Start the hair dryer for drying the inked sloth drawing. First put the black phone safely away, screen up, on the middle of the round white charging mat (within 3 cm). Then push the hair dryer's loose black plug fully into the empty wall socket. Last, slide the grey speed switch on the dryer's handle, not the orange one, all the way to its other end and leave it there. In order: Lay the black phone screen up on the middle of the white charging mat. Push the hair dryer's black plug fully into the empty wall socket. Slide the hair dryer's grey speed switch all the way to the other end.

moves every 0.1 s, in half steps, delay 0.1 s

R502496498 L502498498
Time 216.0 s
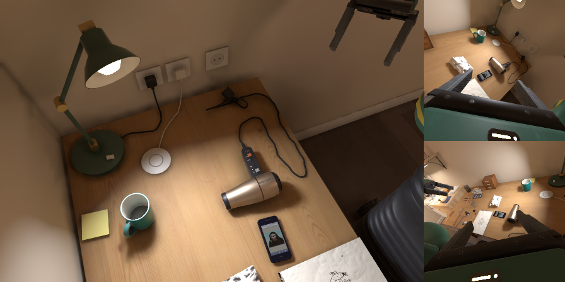C559 R578627378455554428425521562110e628533377 L575630271445568549551480584110e664529257

R502500498 L502502498
R502512498e500516500 L502512498e500516500
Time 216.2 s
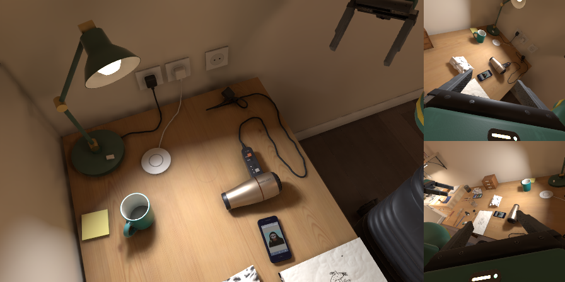C559 R578627378455554428425521562110e628533377 L575631271445568549551480584110e664529257

R502528498e500532498 L502526498e502532500
R502540498e500542500 L502540498e500542500
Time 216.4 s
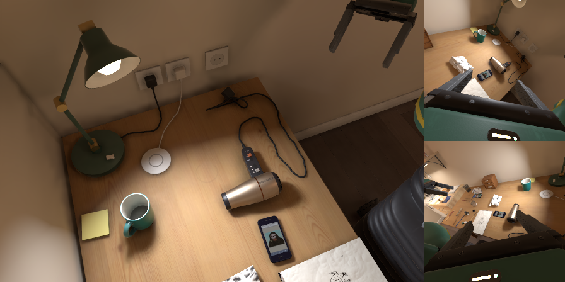C559 R578629378455554428425521562110e628534377 L575633271445568549551480584110e664530257

R502548498e499544506 L502550498e492544499
R502548498e499546506 L502550498e492544499
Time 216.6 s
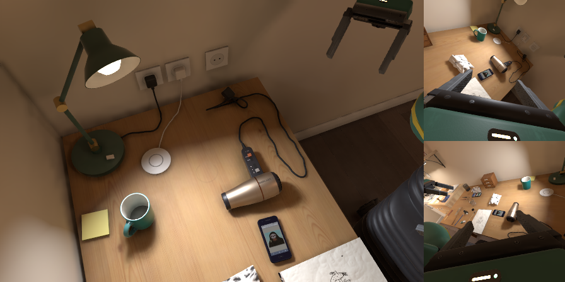C559 R578634378455554428425521562110e628539377 L575638271445568549551480584110e664535257

R502542498e500544500 L502542498e498544500
R502540498e500542500 L502540498e500542500
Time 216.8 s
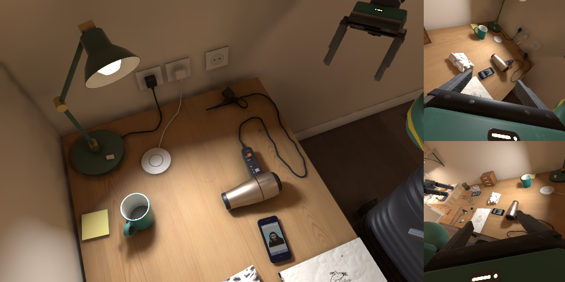C559 R578639378455553428425521562110e628544378 L575643271445568549551480584110e663540257

R502538498e500542500 L504540499e500542500
R502540498e500542500 L504540499e500542500
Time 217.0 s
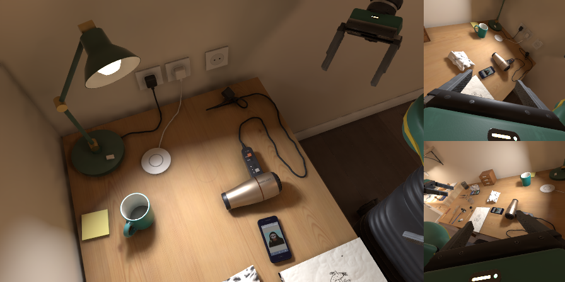C559 R578645378455554428425521562110e628550378 L575649271445568549551480584110e663547257

R502538498e500542498 L502538498e502542500
R502538498e500542498 L502538498e502542500
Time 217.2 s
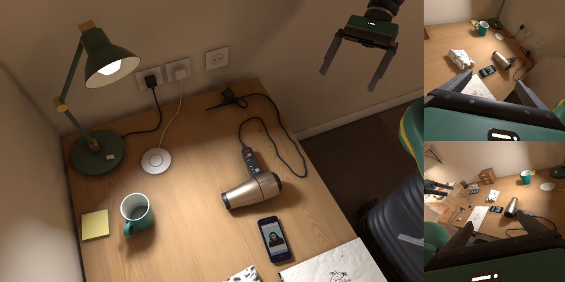C559 R578650378455554428425521562110e628555378 L575653271445568549551480584110e663551257

R502536498e501542496 L502538498e502542500
R502530498e501540492 L502530498e508542501
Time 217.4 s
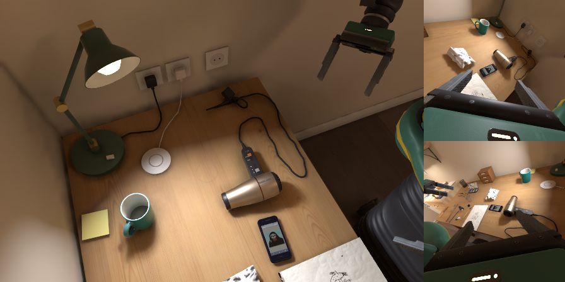C559 R578654378455554428425521562110e628559378 L575658271445568549551480584110e663556257

R502516498e503528490 L502516498e510530502
L502504498
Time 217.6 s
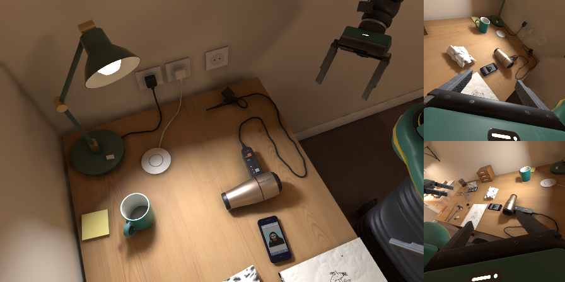C559 R578656378455554428425521562110e628563377 L575660271445568549550480584110e664559257

R504498499
hold
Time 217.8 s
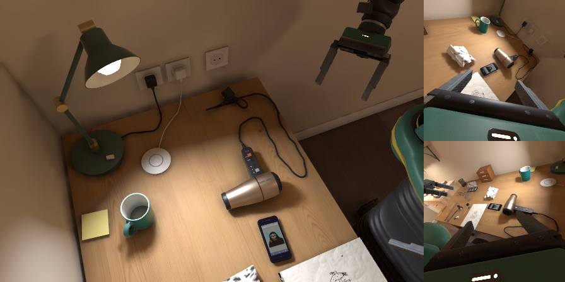C559 R578656378455554428425521562110e628563377 L575660271445568549550480584110e664559257

hold
hold
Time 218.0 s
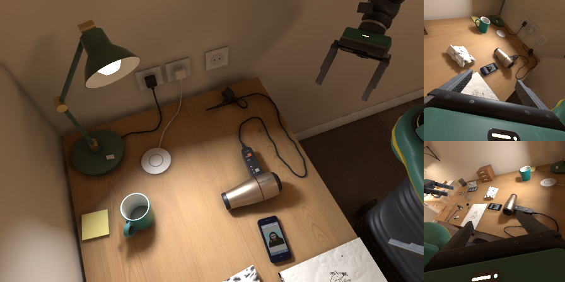C559 R578657378455554428425521562110e628563377 L575660271445568549551480584110e664559257

R491498480504494501500
R480498460508488501497
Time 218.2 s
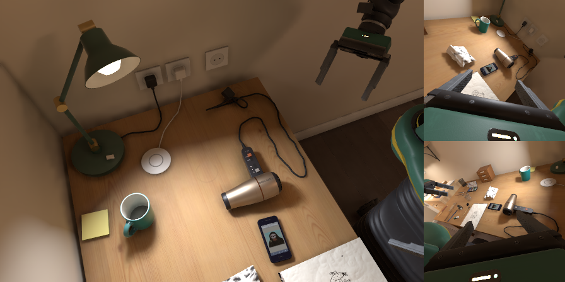C559 R577657377456554428424520561110e628563376 L575660271445568549551480584110e664559257

R465502438512482502500
R455506422516476502500
